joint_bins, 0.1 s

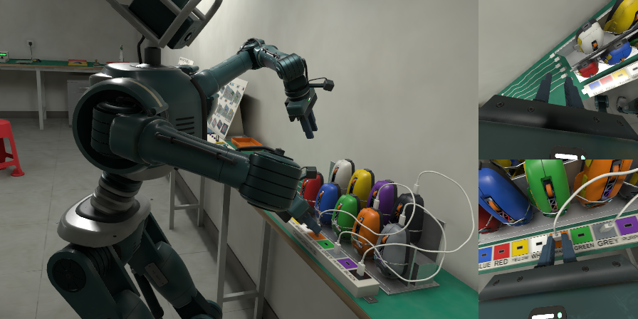R joints 84 20 -108 118 28 -66 88, 441 41 855, 62 34 -70, 49 -87 1, 15. L joints 131 54 -113 127 86 -97 48, 411 275 1048, 37 35 -86, -24 -86 -45, 26. Torso joints 345. Base. Camera 387 -961 1307, -14 95 -28, 98 17 7

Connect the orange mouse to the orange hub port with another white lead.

126 128 127 126 125 129 129 0 128 128 128 128 128 128 128 60 128 128 128 128
